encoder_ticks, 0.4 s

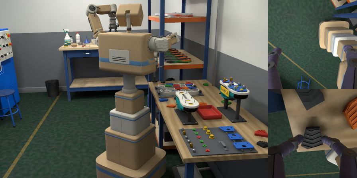R joints 96 -4 -113 92 -67 3 -24, 337 -45 29, 0 0 -100, -87 -49 0, 37, tips 0 -26 146, 0 27 146. L joints -4 146 30 109 -82 58 -138, 286 374 384, 0 0 -100, 0 -100 0, 126, tips 0 75 146, 0 -74 147. Torso joints 488. Base. Camera -1619 -1163 649, 79 54 -30, 56 -83 -2
3139,2001,765,3093,1291,2087,1778,37,0,-26,146,0,27,146,2008,3713,2393,3284,1113,2711,477,126,0,75,146,0,-74,147,488,0,0,2048

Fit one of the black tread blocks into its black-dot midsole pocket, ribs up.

3189,2079,809,3332,1253,2042,2246,22,0,-18,144,0,14,143,2010,3718,2391,3277,1108,2717,468,126,0,75,146,0,-74,147,485,0,0,2048
